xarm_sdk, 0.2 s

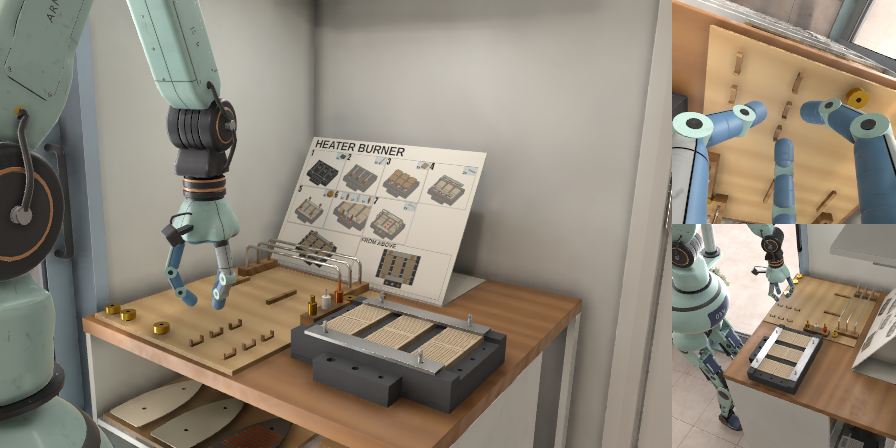R 331 95 84, 1 1 -100, 19 98 1, 33, tips 0 -25 146, 21 12 147, -21 12 146. Base. Camera -246 -577 405, 77 59 -24, 61 -79 2
arm.set_servo_cartesian([330.8, 94.5, 83.8, 179.3, 0.7, 169.1])
arm.set_gripper_position(196)
arm.move_thumb(0.0, -24.7, 146.4)
arm.move_index(21.0, 12.1, 146.6)
arm.move_middle(-21.0, 12.2, 146.0)
base.move(0.0, 0.0, 0.0)

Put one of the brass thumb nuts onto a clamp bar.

arm.set_servo_cartesian([315.3, 142.9, 76.8, 179.4, 1.1, 184.6])
arm.set_gripper_position(197)
arm.move_index(21.0, 12.0, 146.6)
arm.move_middle(-21.3, 12.4, 146.1)
base.move(0.1, 0.0, 0.0)
